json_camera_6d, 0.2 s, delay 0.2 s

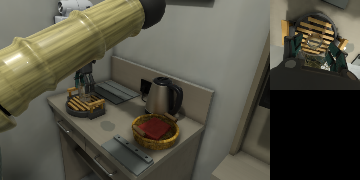R -255 -12 983, -5 91 41, 69 33 -64, 82. Base. Camera 528, 5 -91 -42
{"arm": {"position": [-0.255, -0.012, 0.983], "rotation": [0.718, -0.252, 0.649, 0.695, 0.325, -0.642], "gripper": 0.082}, "base": [0.000, 0.000, 0.000]}

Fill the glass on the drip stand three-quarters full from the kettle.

{"arm": {"position": [-0.244, -0.048, 0.962], "rotation": [0.718, -0.276, 0.639, 0.695, 0.331, -0.638], "gripper": 0.042}, "base": [0.000, 0.000, 0.000]}
